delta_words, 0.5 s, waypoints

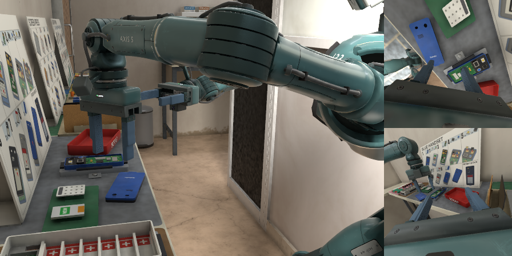R -101 185 955, -68 1 -74, -74 0 68, 80. L -148 233 694, 0 100 -1, -85 1 53, 66. Base. Camera 286, 0 26 96, 100 -1 0

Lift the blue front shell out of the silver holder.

R right 0 tipaway 0 L left 45 up 2 away 36 cw 39 B500500500
